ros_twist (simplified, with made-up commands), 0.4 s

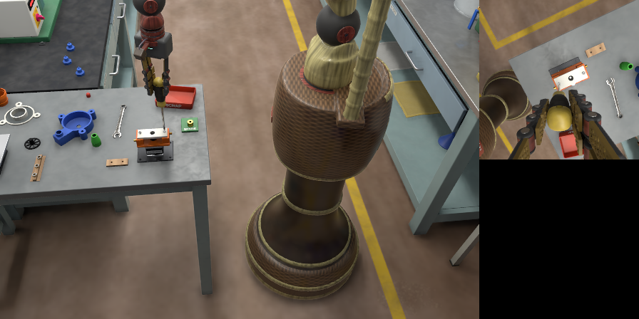R 547 184 1129, 2 2 -100, 98 -18 2, 31. Base. Camera 232 1213 1974, 5 -67 -74, -100 -9 2

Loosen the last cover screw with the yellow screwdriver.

twist: {linear: {x: -0.003, y: 0.000, z: -0.024}, angular: {x: 0.00, y: 0.00, z: -0.01}}
gripper: {position: 0.000}
cmd_vel: {linear: {x: 0.000, y: 0.000}, angular: {z: 0.000}}
